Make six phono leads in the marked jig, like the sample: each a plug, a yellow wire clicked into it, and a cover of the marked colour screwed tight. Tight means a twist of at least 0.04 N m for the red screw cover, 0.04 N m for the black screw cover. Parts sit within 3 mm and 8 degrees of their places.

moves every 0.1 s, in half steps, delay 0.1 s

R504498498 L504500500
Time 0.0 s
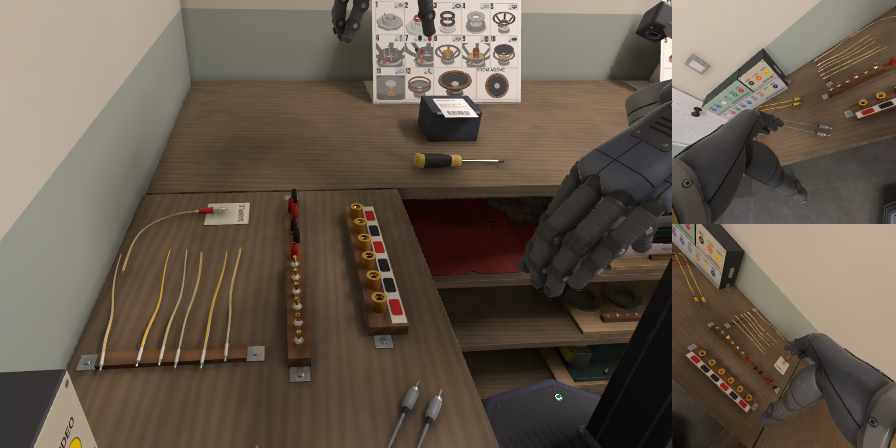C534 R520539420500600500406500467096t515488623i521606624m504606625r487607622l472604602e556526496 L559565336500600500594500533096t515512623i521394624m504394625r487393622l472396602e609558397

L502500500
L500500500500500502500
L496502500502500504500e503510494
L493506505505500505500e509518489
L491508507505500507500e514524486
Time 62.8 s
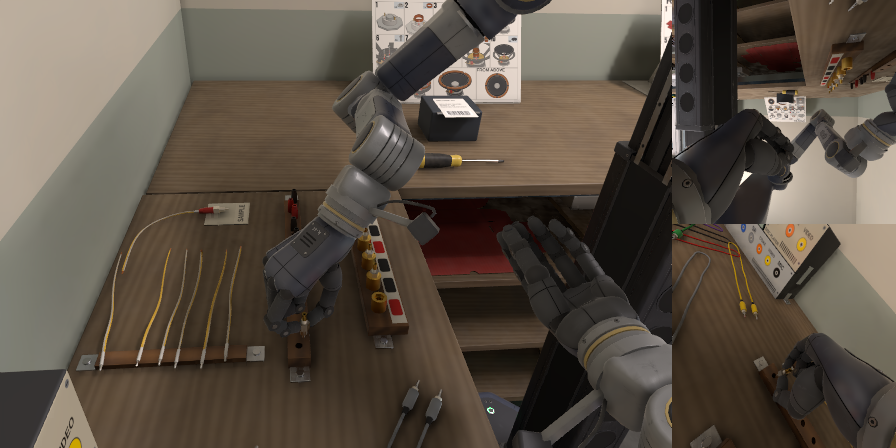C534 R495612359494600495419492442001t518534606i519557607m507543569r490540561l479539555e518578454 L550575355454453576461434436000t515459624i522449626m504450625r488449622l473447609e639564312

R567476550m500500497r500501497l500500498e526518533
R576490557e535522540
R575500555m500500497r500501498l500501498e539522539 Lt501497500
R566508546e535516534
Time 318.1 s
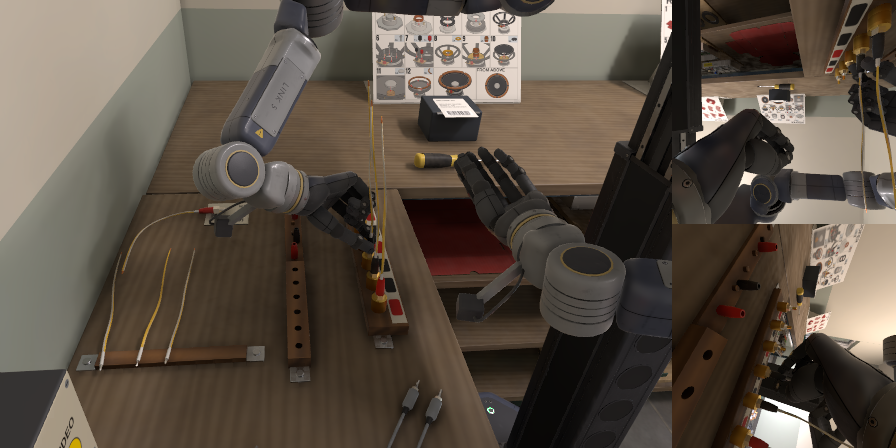C534 R517607398574562475532500595001t514534625i516557627m506544574r490540566l479539559e494532441 L546575395454454576461434436000t515459623i522449626m504450625r488449622l473447609e634573315

R508502515498596500500t502509497i502490496m500500497r500500497l501500497e515498651
R510500513498600500500i501491497m500500497r500500497l501500497e534492659
R513500508500600500500t503510497i502490497m500500497r500500497l501501497e551496653
R515500506500600500500m500500497r500500497l501500497e571502646
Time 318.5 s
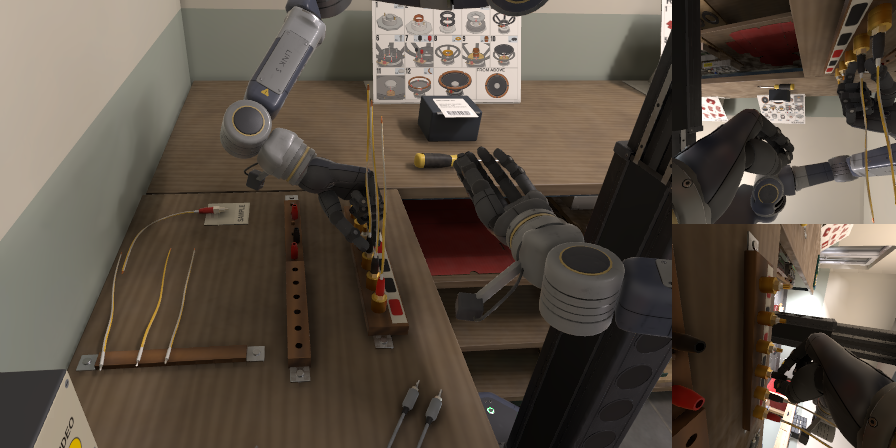C534 R517608398539562432587501550000t514535624i516557626m507544571r490540563l479539557e497531471 L546575395454454576461434436000t515459623i522449626m504450625r488449622l473447609e634573315

R515500504498600500500m500500497r500500497l500500498e585502634
R516500502498598500500m500500497r500500497l500500498
R516502498500596500500
R514502496500596500500m500500497r500501498l500501498
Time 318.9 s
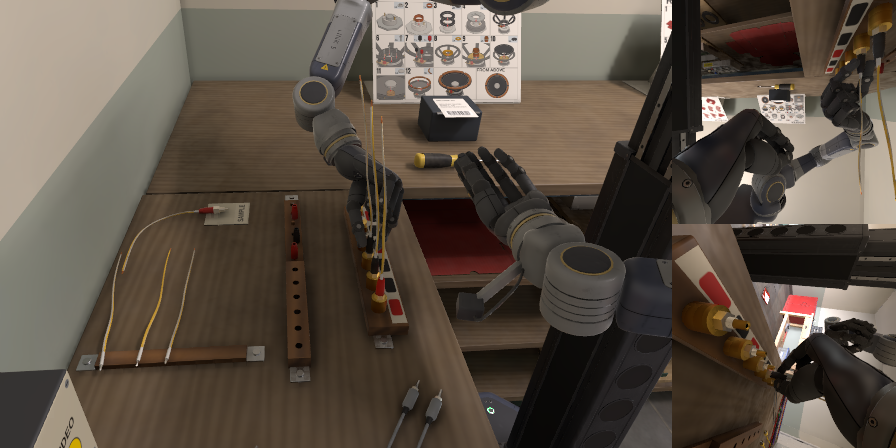C534 R518608398482561423597501477000t514535624i516557626m507544567r490540559l479540554e515531500 L546575395454454576461434436000t515459623i522449626m504450625r488449622l473447609e634573315

R511500495500590500500
R511500493498586500500m500500497r500501498
R507502495500564500500
R504500500500530500500m500501498r499501499l500501499
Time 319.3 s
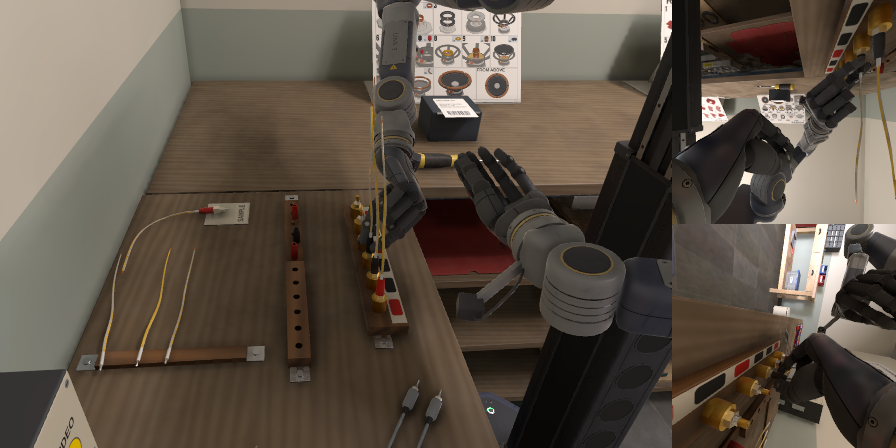C534 R519608398439561450563499422000t514535624i516557626m507544564r490541557l479541552e531539512 L546575395454454576461434436000t515459623i522449626m504450625r488449622l473447609e633573315

hold
hold
Rt503509497i501489496r500502499
Rt503507498i501491497r500501499
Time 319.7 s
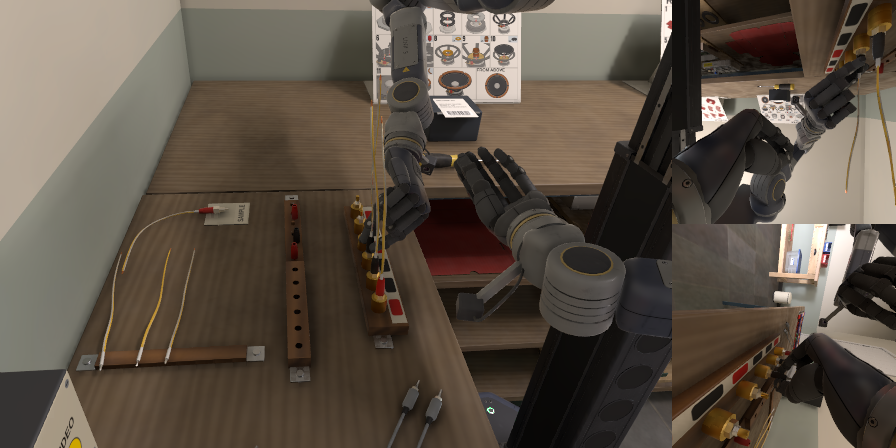C534 R519608398435561455557499418001t515535624i516557626m507545563r490542556l478542551e534543512 L546575395454454576461434436000t515459623i522449626m504450625r488449622l473447609e634573315

Rt501503499i501497499r500499500
R500498500502496502500t500499500i501500500
R498498502500468502500t500498500i500502500
R495498507500436500500t500496500i500502500
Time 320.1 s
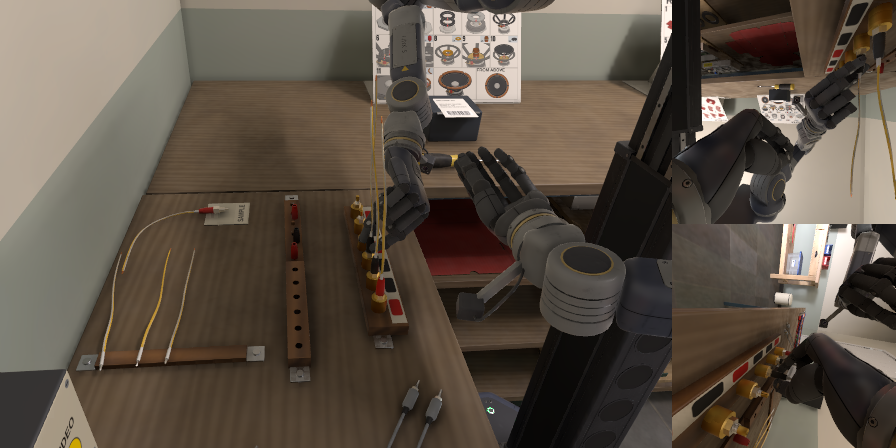C534 R519607398437561452561500421002t515534624i517558626m507545563r490541556l478542551e533542512 L546575395454454576461434436000t515459623i522449626m504450625r488449622l473447609e634573315

R491498509502418500500t500496500i500504500
R491498505500410500500t500496500i499505499m500500502r500500503l500499501
R490498503500406498500t500499500m500499507r500499503l501498505
R490498501500402498500i499502499m500499505r500499507l500499504
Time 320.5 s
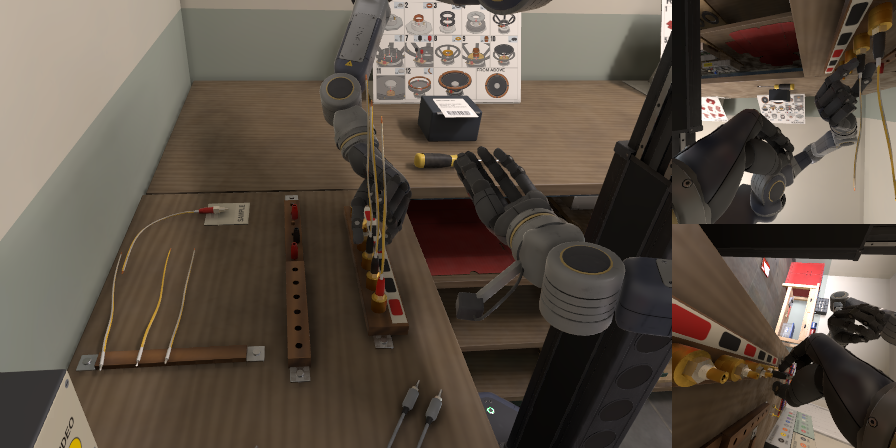C534 R518607399477561424596501471009t515530624i516563626m507545564r490541558l478541552e522533507 L546575395454454576461434436000t515459623i522449626m504450625r488449622l473447609e634573315

R490498497500400500500i499500500m500499507
R489500493502400500500m500500505l500500502
R491500491502400500500i500499500m499500505r500500502
R495500489500400500500r500500502l500500502
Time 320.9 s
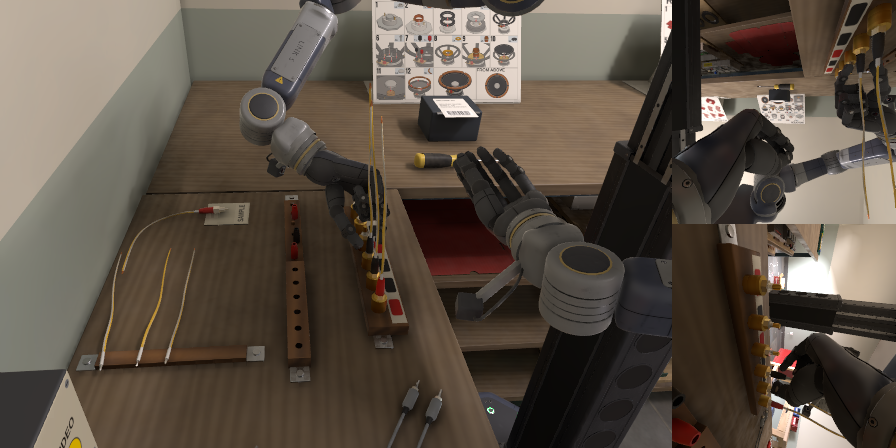C534 R517607399535562429589500545008t515530624i515564626m507544572r490540564l478540556e502532483 L546575395454454576461434436000t515459623i522449626m504450625r488449622l473447609e634573315

R497502488500400502500e464502339
R499502488500400502500l500500502e481492331
R501500490502420500500e497490361
R503500494502460500500l501500501
